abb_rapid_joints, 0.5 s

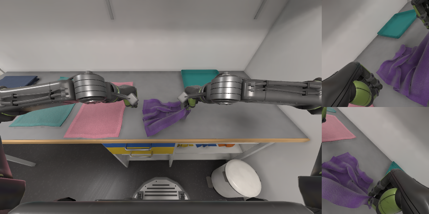R joints 99 50 -92 134 57 -77 76, 425 -120 984, 8 2 -100, 97 21 8, 0, tips 17 35 123, 22 48 125, 4 45 124, -13 47 122, -28 49 110. L joints 91 53 -83 134 58 -76 66, 423 123 987, 8 -3 -100, -95 31 -9, 0, tips 14 -47 121, 23 -51 126, 3 -48 124, -13 -51 121, -27 -53 110. Torso joints 380. Base. Head 0 49. Camera 100 0 1346, 66 0 -75, 0 -100 0
T_ROB_R: MoveAbsJ [99.2,50.3,-92.5,133.7,57.3,-76.5,76.2], vmax, fine, tool0;
T_ROB_R: g_MoveTo 0.0;
T_ROB_R: Set_thumb [16.6,34.8,123.4];
T_ROB_R: Set_index [21.6,48.4,125.1];
T_ROB_R: Set_middle [3.9,45.0,124.1];
T_ROB_R: Set_ring [-12.6,46.7,121.8];
T_ROB_R: Set_little [-28.0,49.2,109.6];
T_ROB_L: MoveAbsJ [91.3,53.0,-83.2,133.8,58.2,-76.1,65.9], vmax, fine, tool0;
T_ROB_L: g_MoveTo 0.0;
T_ROB_L: Set_thumb [13.9,-46.8,120.7];
T_ROB_L: Set_index [23.3,-50.9,125.9];
T_ROB_L: Set_middle [2.9,-48.1,124.3];
T_ROB_L: Set_ring [-12.9,-50.9,121.4];
T_ROB_L: Set_little [-27.2,-53.2,109.5];
Set_torso [379.7];
Set_base [0.0,0.0,0.0];
Set_head [0.0,48.7];

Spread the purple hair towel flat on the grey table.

T_ROB_R: MoveAbsJ [100.3,50.2,-91.4,133.8,58.4,-77.4,75.9], vmax, fine, tool0;
T_ROB_R: Set_thumb [21.5,75.9,100.2];
T_ROB_R: Set_index [17.5,23.9,111.4];
T_ROB_R: Set_middle [5.8,34.4,117.4];
T_ROB_R: Set_ring [-12.6,47.4,121.8];
T_ROB_R: Set_little [-28.0,49.1,109.7];
T_ROB_L: MoveAbsJ [92.4,52.6,-82.3,133.6,59.3,-77.5,66.7], vmax, fine, tool0;
T_ROB_L: Set_thumb [13.8,-42.5,121.7];
T_ROB_L: Set_index [22.5,-51.2,125.6];
T_ROB_L: Set_middle [2.1,-50.5,125.5];
T_ROB_L: Set_ring [-12.9,-51.0,121.4];
T_ROB_L: Set_little [-27.1,-53.3,109.5];
